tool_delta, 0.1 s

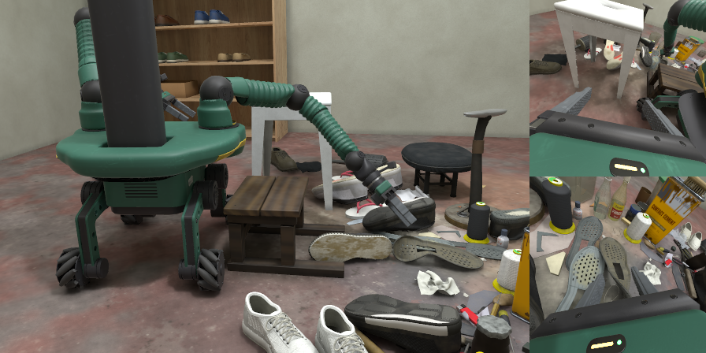R 448 569 1280, 59 65 -49, -15 -50 -85, 58. L -328 295 1799, 81 58 -6, -9 1 -100, 110. Base. Camera 687, -1 30 95, 100 3 0

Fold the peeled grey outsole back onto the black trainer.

R508487526492501494498 L500500500500500500500 B500500500
